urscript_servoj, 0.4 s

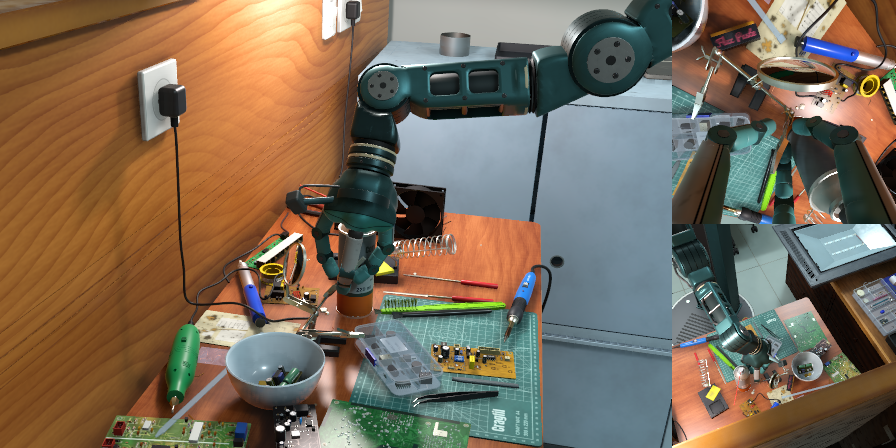R joints -51 46 37 34 -77 80, 402 467 80, 20 5 -98, 77 -62 13, 23, tips 0 -20 153, 18 10 152, -16 9 152. Torso joints 676. Camera -385 988 563, 77 -49 -40, -53 -85 3
servoj([-0.8950, 0.8116, 0.6408, 0.5874, -1.3436, 1.3976])
rq_move(216)
set_thumb([0.000, -0.020, 0.153])
set_index([0.018, 0.010, 0.152])
set_middle([-0.016, 0.009, 0.152])
set_torso([0.676])

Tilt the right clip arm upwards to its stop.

servoj([-0.8937, 0.7992, 0.6856, 0.5835, -1.3710, 1.4146])
rq_move(209)
set_thumb([0.000, -0.022, 0.153])
set_index([0.019, 0.011, 0.152])
set_middle([-0.019, 0.011, 0.152])
